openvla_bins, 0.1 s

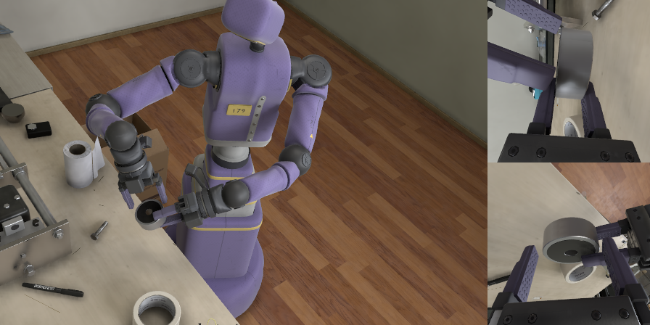R -221 86 1207, 20 80 57, 98 -17 -11, 68. L -188 128 1204, -95 31 0, 19 56 81, 26. Camera 1063, 16 -71 -69

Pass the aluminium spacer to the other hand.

119 122 123 130 130 134 255 128 128 129 132 128 129 0
